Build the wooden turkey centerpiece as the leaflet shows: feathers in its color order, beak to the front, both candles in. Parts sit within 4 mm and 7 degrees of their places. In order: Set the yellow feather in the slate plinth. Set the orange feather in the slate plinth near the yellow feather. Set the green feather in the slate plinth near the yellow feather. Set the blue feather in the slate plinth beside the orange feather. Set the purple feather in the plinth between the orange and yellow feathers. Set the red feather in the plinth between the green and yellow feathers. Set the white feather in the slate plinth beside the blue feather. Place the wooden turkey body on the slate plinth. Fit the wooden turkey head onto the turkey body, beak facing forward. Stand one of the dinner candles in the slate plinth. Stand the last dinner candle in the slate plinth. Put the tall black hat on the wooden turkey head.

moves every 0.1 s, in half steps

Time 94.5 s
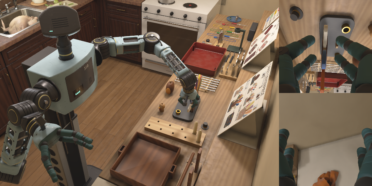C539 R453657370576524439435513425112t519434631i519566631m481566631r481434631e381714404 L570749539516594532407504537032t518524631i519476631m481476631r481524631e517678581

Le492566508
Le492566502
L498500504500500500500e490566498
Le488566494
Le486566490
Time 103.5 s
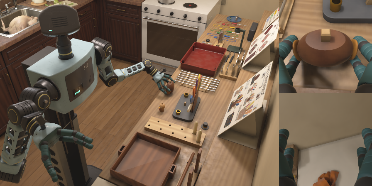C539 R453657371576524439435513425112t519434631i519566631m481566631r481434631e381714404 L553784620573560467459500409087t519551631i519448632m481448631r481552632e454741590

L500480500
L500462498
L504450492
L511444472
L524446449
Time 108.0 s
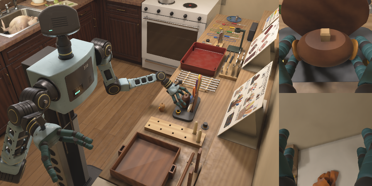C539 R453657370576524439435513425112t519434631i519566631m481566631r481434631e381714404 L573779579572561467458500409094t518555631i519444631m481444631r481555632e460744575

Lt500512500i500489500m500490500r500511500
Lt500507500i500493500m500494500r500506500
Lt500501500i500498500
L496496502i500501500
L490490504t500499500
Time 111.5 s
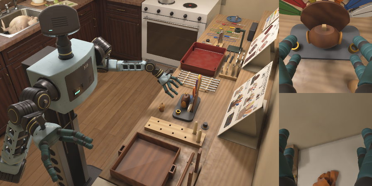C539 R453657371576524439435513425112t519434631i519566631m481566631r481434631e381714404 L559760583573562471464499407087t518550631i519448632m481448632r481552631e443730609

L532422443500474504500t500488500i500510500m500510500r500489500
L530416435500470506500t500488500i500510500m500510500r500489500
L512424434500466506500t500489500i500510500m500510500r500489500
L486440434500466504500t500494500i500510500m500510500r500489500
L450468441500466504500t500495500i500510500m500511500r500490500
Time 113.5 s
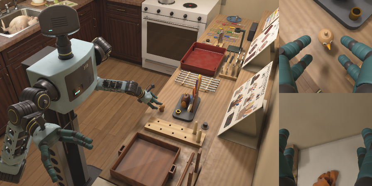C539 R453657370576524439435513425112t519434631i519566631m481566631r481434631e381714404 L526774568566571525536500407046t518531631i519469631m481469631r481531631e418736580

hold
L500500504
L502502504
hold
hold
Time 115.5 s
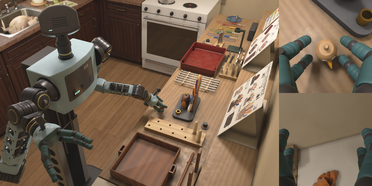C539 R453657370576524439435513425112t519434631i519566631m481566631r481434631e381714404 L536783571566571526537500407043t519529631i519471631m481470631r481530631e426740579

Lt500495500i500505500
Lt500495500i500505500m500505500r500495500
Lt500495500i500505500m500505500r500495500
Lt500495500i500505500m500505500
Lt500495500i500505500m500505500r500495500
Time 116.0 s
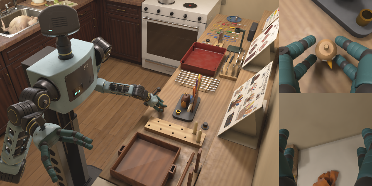C539 R453657370576524439435513425112t519434631i519566631m481566631r481434631e381714404 L536783571566571526537500407028t518522631i519478631m481477631r481523631e426740579

Lt500495500i500505500m500505500r500496500
Lt500495500i500505500m500505500r500496500
Lt500495500i500505500m500505500r500496500
Lt500497500i500505500m500505500r500496500
Lt500501500i500499500m500499500r500495500
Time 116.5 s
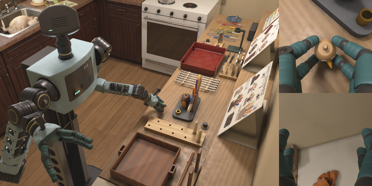C539 R453657370576524439435513425112t519434631i519566631m481566631r481434631e381714404 L536783571566571526537500407019t519517631i519482631m481482631r481519631e426740579

Lt500496498i500506498m500506498r500495498
Lt500491496i500512495m500512495r500489496
Lt500491497i500513495r500490496
Lt500493498
hold
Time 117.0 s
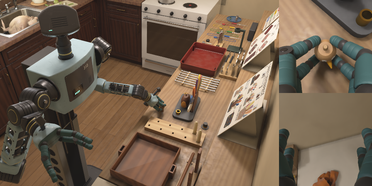C539 R453657370576524439435513425112t519434631i519566631m481566631r481434631e381714404 L536783571566571526537500407014t519514630i519485630m481483630r481517631e426740579

hold
hold
hold
L500492502e502500510
L500482502
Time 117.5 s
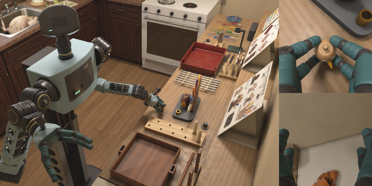C539 R453657370576524439435513425112t519434631i519566631m481566631r481434631e381714404 L536782571566571526537500407013t519514630i519485630m481483630r481517631e426740580

L500464502500502500500
L500448502500504500500
L504434504500512500500
L510428506500518500500e513492542
L518426509500528500500t499494498i500511496m500512496r500488496e522486561
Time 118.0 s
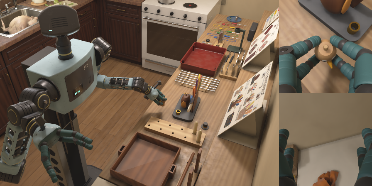C539 R453657370576524439435513425112t519434631i519566631m481566631r481434631e381714404 L536771571567571522531500405013t519514630i519485630m481483630r481517631e427739584

L524426511500536500500t499493497i500513495m500514495r500487495e528480573
L528426513500542500500t499494498i500511496m500512496r500488496e532474581
L528426511500544500500t500493497i500512495m500513495r500487495e536470581
L530428511500546500500t500494498i500510496m500512496r500488496e542466579
L534434511500546500500m500511496r500489496e546462575
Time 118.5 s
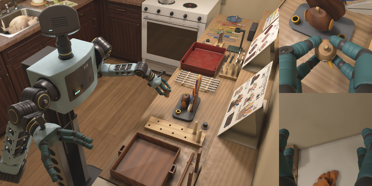C539 R453657370576524439435513425112t519434631i519566631m481566631r481434631e381714404 L543753573570571498496501400012t519513630i519486630m481484630r481517631e435733601

L542446513500546500500t499494498i500511496m500512495r500488495
L552460514498546500500t499493498i500513495m500514495r500486495
L563476518498544500500t499494498i500511496m500512495r500488495
L571486520498544500500t499493498i500512495m500514495r500486495
L577494522500544498500t499492497i500513494r500485494
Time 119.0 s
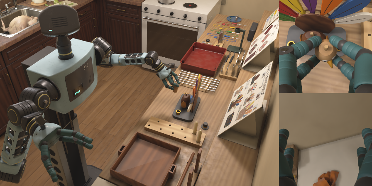C539 R453657371576524439435513425112t519434631i519566631m481566631r481434631e381714404 L557747576564572473461500408011t519513630i519486630m481484630r481517631e449725614

L577498522500544498500
L573504520500542500500i500513495
L565508518500538500500
L551516516500530498500
L536524513500520498500
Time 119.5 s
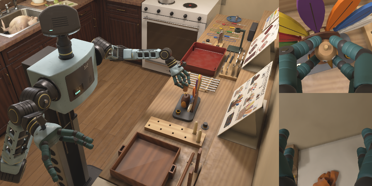C539 R453657371576524439435513425112t519434631i519566631m481566631r481434631e381714404 L572748579554571455436500423011t519513630i519486630m481484630r481517631e466717618

L518528507
L506526504500504500500
L498516500
Lt499496498i500508497m500510496r500490496
hold
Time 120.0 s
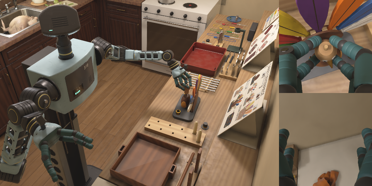C539 R453657371576524439435513425112t519434631i519566631m481566631r481434631e381714404 L573752579552571453433500426011t519513630i519486630m481484630r481517631e469718617

hold
hold
hold
hold
hold
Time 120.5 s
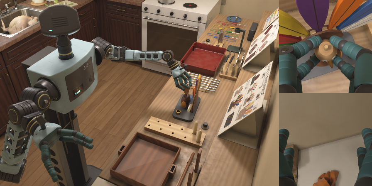C539 R453657371576524439435513425112t519434631i519566631m481566631r481434631e381714404 L573753579552571454433500425012t519514630i519486630m481484630r481517631e469718617

L496498500
hold
hold
hold
L498500500
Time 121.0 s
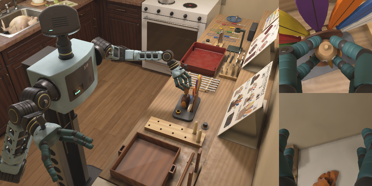C539 R453657371576524439435513425112t519434631i519566631m481566631r481434631e381714404 L573753579552571454433500425012t519514630i519486630m481484630r481517631e469718617

L500502500498504500500
L500504502496506500500
L500504502494506500500
L500504502
L498508500498502500500
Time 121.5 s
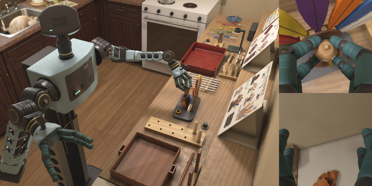C539 R453657371576524439435513425112t519434631i519566631m481566631r481434631e381714404 L574754579551570450431498428012t519514630i519486630m481484630r481517631e470718617

L498508500
L498510500
L498510502
L498510502
L498510500
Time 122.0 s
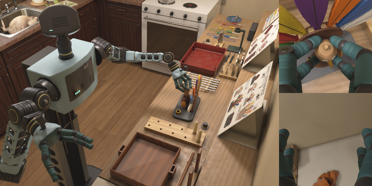C539 R453657371576524439435513425112t519434631i519566631m481566631r481434631e381714404 L574756579550570450431498428012t519514630i519486630m481484630r481517631e470719616

L498508500
L498508500
L498510500
L498508500
hold
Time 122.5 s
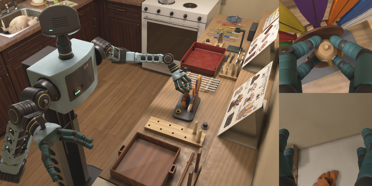C539 R453657371576524439435513425112t519434631i519566631m481566631r481434631e381714404 L574758579550570450431498428012t519514630i519486630m481484630r481518631e470720615

hold
Lt499497499i500506497m500507497r500492497
Lt499505501i500497500m500499500r500500499
Lt499513501i500487501m500489500r500509500
Lt500515502i500484502m500486501r500512501
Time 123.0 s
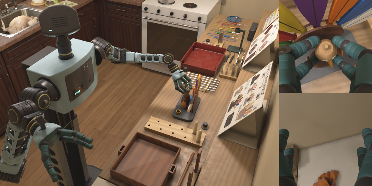C539 R453657371576524439435513425112t519434631i519566631m481566631r481434631e381714404 L574758579550570450431498428019t519518630i519483630m481482630r481519630e470720615

Lt500514501i500484501m500486501r500513501
Lt500507500i500491500m500492500r500508500
Lt500502500i500497500m500497500r500503500
hold
L496496502
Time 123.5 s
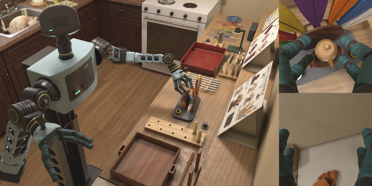C539 R453657371576524439435513425112t519434631i519566631m481566631r481434631e381714404 L574759579550570450431498428045t519530631i519470631m481470631r481530631e470720615

L492490506
L484480514e486490514
L475468523
L465458523
L454456517500496500500
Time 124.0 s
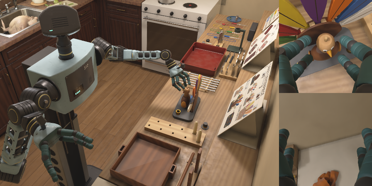C539 R453657371576524439435513425112t519434631i519566631m481566631r481434631e381714404 L569753583551570450431498428044t519530631i519470631m481470631r481530631e466718618

L442462498500492500500
L431472474500484500500
L426484446500478500500
L428492420500474500500
L443496400500472500500
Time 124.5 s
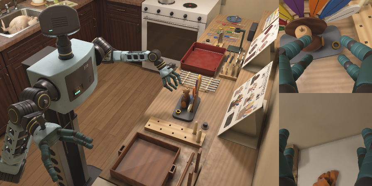C539 R453657371575524439435513425112t519434631i519566631m481566631r481434631e381714404 L554748573558570459443499418044t519530631i519470631m481470631r481530631e451721618

L463498385500470500500
L482498378500470500500
L498498372498470500500
L506498372498470500500
L512500372500470500500
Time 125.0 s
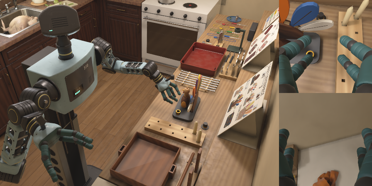C539 R453657371575524439435513425112t519434631i519566631m481566631r481434631e381714404 L552749546566571474464499407044t519530631i519470631m481470631r481530631e457731608

L520504375500470500500
L530510377500470500500
L540516381500470498500
L549522384500470498500
L555526388500470500500e558504366
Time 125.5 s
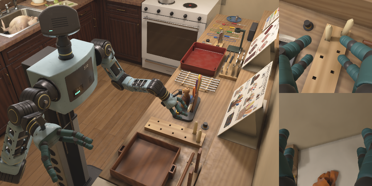C539 R453657370575524439435513425112t519434631i519566631m481566631r481434631e381714404 L561752518570571492489500401044t519530631i519470631m481470631r481530631e473740580

L559528394500472500500e556488370
L557530406500476500500e549480384
L550530422500480500500e539476405
L538528447500486500500
L527522473
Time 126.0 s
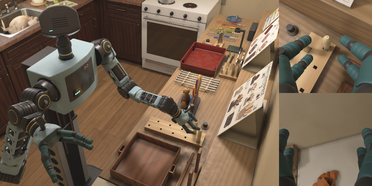C539 R453657370576524439435513425112t519434631i519566631m481566631r481434631e381714404 L572758500571570505506501400044t519530631i519470631m481470631r481530631e484736555

L516518494498498500500
L506512502
L502506504498500500500
L500502504
hold
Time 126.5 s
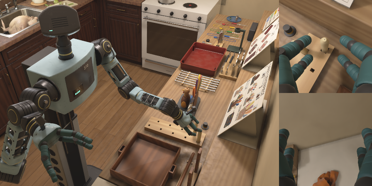C539 R453657370576524439435513425112t519434631i519566631m481566631r481434631e381714404 L574760499571570505506500400044t519530631i519470631m481470631r481530631e485735553

hold
hold
hold
L500500506
hold
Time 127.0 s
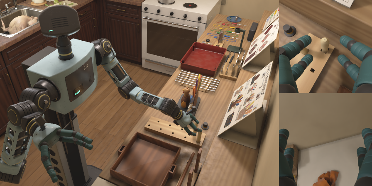C539 R453657370576524439435513425112t519434631i519566631m481566631r481434631e381714404 L574760499571571505506500400044t519530631i519470631m481470631r481530631e485735553

hold
L500500504
hold
hold
L504504504
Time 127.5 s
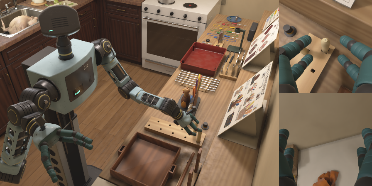C539 R453657370576524439435513425112t519434631i519566631m481566631r481434631e381714404 L574760500571571505506500400044t519530631i519470631m481470631r481530631e485735553

L510510504
L522520503
L530528505
L534534505
L534534507
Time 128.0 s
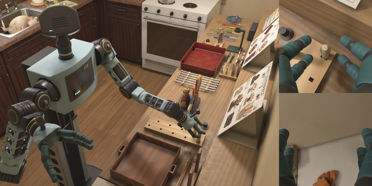C539 R453657370576524439435513425112t519434631i519566631m481566631r481434631e381714404 L580765500571571505507500400044t519530631i519470631m481470631r481530631e487734552

L528528505
L518520505
L508510504
hold
hold
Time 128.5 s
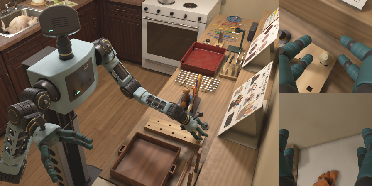C539 R453657370576524439435513425112t519434631i519566631m481566631r481434631e381714404 L584769500571571505506500400044t519530631i519470631m481470631r481530631e489732550

hold
Lm500506501r500494501
Lm500505502r500495502
Lm500505502r500494502
Lm500507501r500493501
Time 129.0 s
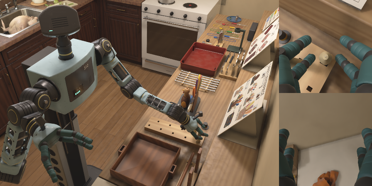C539 R453657370576524439435513425112t519434631i519566631m481566631r481434631e381714404 L584769500571571505506500400044t519530631i519470631m481474632r481526633e489732551

Lm500508500r500492500
Lm500509499r500491499
Lm500509499r500491499
Lm500509499r500492499
Lm500507499r500493499
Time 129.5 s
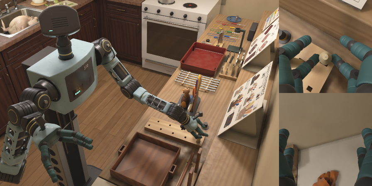C539 R453657370576524439435513425112t519434631i519566631m481566631r481434631e381714404 L584769500571571505506500400044t519530631i519470631m481484633r481516633e489732551

Lm500510498r500490497
Lr500489497
hold
Lm500509497
L500498504r500490497
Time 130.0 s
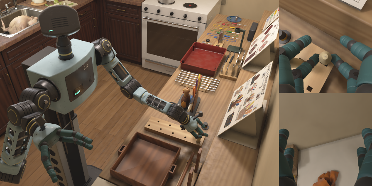C539 R453657370576524439435513425112t519434631i519566631m481566631r481434631e381714404 L584769500571571505506500400044t519530631i519470631m481484633r481515633e489732551

L500490504
L500480502
L500464502
L500448502
L498434502
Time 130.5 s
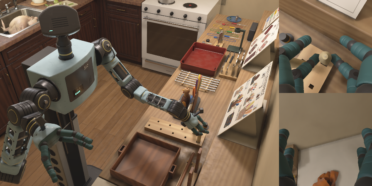C539 R453657370576524439435513425112t519434631i519566631m481566631r481434631e381714404 L584762500571571504506500400044t519530631i519470631m481484633r481515633e490732551

L498424502e516488500
L498420504e520484499
L498420506
L492424516
L485424530500502500500
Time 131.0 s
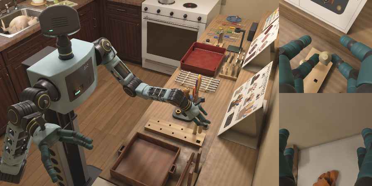C539 R453657370576524439435513425112t519434631i519566631m481566631r481434631e381714404 L583745502571571504506500400044t519530631i519470631m481484633r481515633e492730551

L474428555500504500500
L464432575500506500500
L457436591500506500500e490516564
L453436601500506500500e488514570
L451438606500508500500e486512572
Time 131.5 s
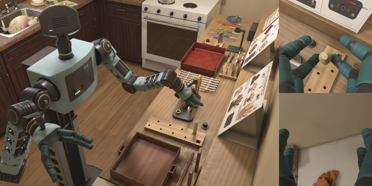C539 R453657370576524439435513425112t519434631i519566631m481566631r481434631e381714404 L576731517571570500501499400044t519530631i519470631m481484633r481515633e490733563

L451440608500508502500e484508569
L455448609502508502500e482506569
L461456615502508502500e480504569
L472470621502508502500e472504569
L482482627500508500500e464504567
